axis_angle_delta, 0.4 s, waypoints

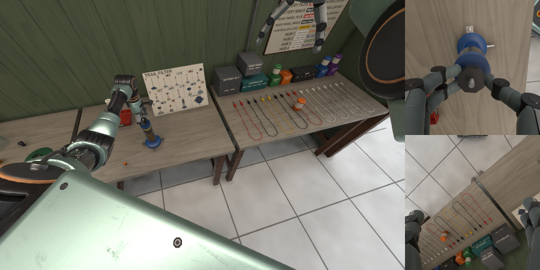R 624 -19 670, 0 0 -100, 0 100 0, 126, tips 0 -75 146, 12 74 147, -12 74 147. L 529 536 222, 0 0 -100, -89 -45 0, 27, tips 0 22 144, 12 -22 146, -12 -22 146. Base. Camera 124 30 865, 54 21 -81, 37 -93 0

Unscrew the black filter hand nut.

right position: 0.0 0.0 0.0; rotation: 0.65 -0.75 0.16 0.1
left position: 0.1 0.0 0.1; rotation: 0.00 0.00 1.00 49.8; gripper: 1.2; thumb: 0.0 -2.3 -0.9; index: 0.0 2.0 -0.7; middle: 0.0 1.8 -0.6
base: 0.0 0.0 0.0
